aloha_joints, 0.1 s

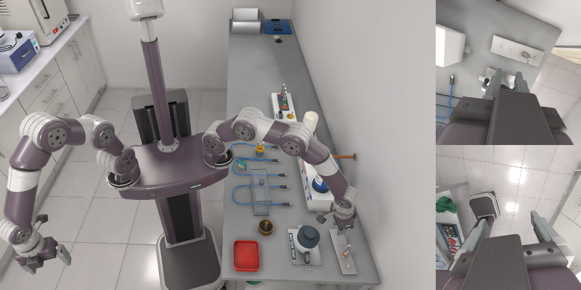R joints 44 15 24 104 0 38 -44, 319 -437 280, 0 0 -100, 0 -100 0, 94. L joints 47 45 31 61 -12 34 44, 394 583 158, 2 18 -98, 99 -14 -1, 31. Torso joints 878. Base. Camera 827 -14 1197, -68 18 -71, 26 97 -1
[0.821, 0.794, 0.544, 1.069, -0.202, 0.598, 0.767, 0.33, 0.768, 0.253, 0.419, 1.816, 0.000, 0.655, -0.768, 1.00, 0.878, 0.000, 0.000, 0.000]

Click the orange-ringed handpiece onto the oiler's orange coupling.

[0.796, 0.992, 0.418, 0.873, -0.169, 0.691, 0.664, 0.33, 0.769, 0.252, 0.419, 1.817, 0.000, 0.654, -0.769, 1.00, 0.878, 0.000, 0.000, 0.000]
